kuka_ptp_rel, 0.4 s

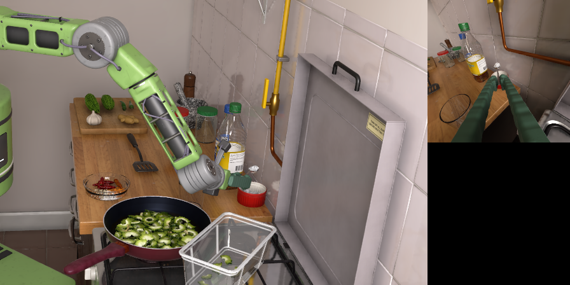R joints -16 81 63 83 65 40, 688 480 114, -10 91 -41, 99 11 0, 7. Torso joints 115. Camera 1466 -1045 906, -46 81 -37, 84 53 9

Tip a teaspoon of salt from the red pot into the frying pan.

PTP_REL {A1 5.09, A2 -5.35, A3 6.78, A4 -3.62, A5 3.21, A6 -1.99}
GRIP(0.0)
